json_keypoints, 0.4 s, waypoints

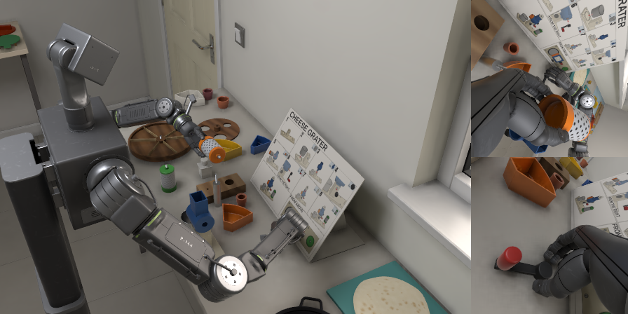R 524 -169 19, 0 0 -100, 30 95 0, 33, tips 13 17 105, 18 62 105, 4 63 105, -10 63 102, -23 65 92. L 421 92 273, -2 -99 17, -50 16 85, 48, tips 12 -8 105, 18 -67 105, 3 -69 105, -10 -63 102, -23 -64 92. Base. Camera -61 -1100 1151, 35 73 -59, 89 -45 -2
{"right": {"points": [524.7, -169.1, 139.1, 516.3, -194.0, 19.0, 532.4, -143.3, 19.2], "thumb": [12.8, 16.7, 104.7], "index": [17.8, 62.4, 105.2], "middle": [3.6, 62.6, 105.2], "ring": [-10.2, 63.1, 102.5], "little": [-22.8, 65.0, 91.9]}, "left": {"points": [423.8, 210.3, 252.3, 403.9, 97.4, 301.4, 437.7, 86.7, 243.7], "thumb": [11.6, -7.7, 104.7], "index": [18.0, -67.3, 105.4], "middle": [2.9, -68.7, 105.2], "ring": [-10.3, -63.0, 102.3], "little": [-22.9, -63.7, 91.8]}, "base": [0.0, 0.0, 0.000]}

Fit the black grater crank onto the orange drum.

{"right": {"points": [524.2, -168.7, 132.9, 518.4, -186.3, 12.9, 529.7, -150.6, 12.9], "thumb": [12.8, 25.4, 104.7], "index": [17.8, 54.5, 105.2], "middle": [3.6, 54.3, 105.2], "ring": [-10.2, 53.0, 102.4], "little": [-22.9, 58.3, 91.9]}, "left": {"points": [423.6, 210.0, 252.2, 407.4, 96.0, 295.3, 433.9, 87.6, 250.0], "thumb": [12.6, -38.9, 98.6], "index": [17.2, -50.5, 102.4], "middle": [3.7, -56.8, 102.4], "ring": [-10.3, -59.7, 101.5], "little": [-22.9, -63.5, 91.8]}, "base": [0.0, 0.2, 0.000]}
